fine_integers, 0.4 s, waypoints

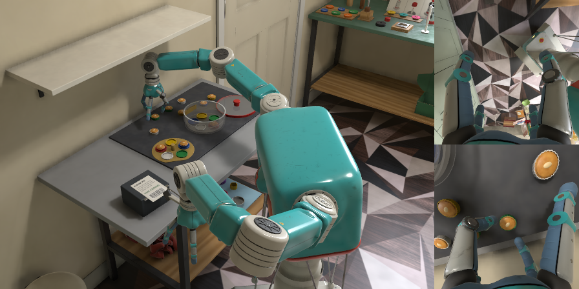R 506 -615 53, -1 0 -100, 96 -28 -1, 45, tips 0 -29 123, 95 0 110, 0 29 123, -96 0 109. L 371 227 146, 1 0 -100, 0 -100 0, 126, tips 0 73 123, 73 0 123, 0 -73 123, -73 0 123. Base. Camera 369 1126 1081, -6 -82 -57, -100 7 0
50556,-61464,5344,-25077,-18874,96,4479,0,-2905,12308,9491,0,10976,0,2914,12327,-9593,0,10887,37123,22683,14608,31367,24,101,12610,0,7272,12312,7278,0,12309,0,-7278,12309,-7279,0,12309,0,0,0

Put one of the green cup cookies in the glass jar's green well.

50918,-61547,3876,-25066,-18916,97,4469,0,-2915,12307,9695,0,10775,0,2845,12320,-9597,0,10910,37150,22684,14581,31368,24,104,12610,0,7273,12311,7278,0,12309,0,-7278,12309,-7280,0,12308,5,0,0
